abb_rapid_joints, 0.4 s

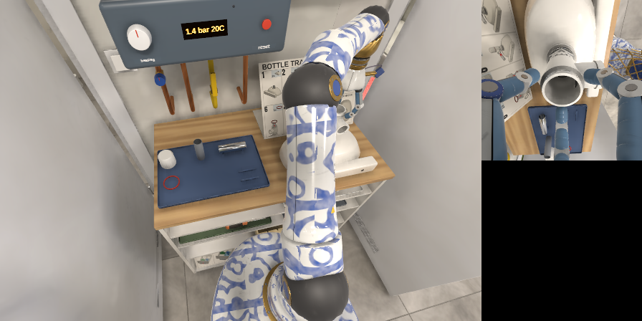R joints -1 46 -56 66 35 86 159, 542 -255 234, -2 -2 -100, -89 46 1, 62, tips 0 -39 147, 34 20 147, -34 19 147. Torso joints 497. Base. Camera 14 141 714, 60 -9 -80, -14 -99 0
MoveAbsJ [-1.4,45.6,-56.5,65.5,35.0,86.3,159.2], vmax, fine, tool0;
g_MoveTo 62.4;
Set_thumb [0.0,-39.3,146.8];
Set_index [33.6,20.0,146.7];
Set_middle [-34.0,19.4,146.8];
Set_torso [497.3];
Set_base [0.0,0.0,0.0];

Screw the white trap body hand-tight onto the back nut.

MoveAbsJ [1.2,43.4,-50.0,65.3,30.4,84.9,122.7], vmax, fine, tool0;
g_MoveTo 60.5;
Set_thumb [0.0,-38.6,146.6];
Set_index [32.9,19.5,146.5];
Set_middle [-33.4,19.2,146.7];
Set_base [0.0,-0.1,0.0];
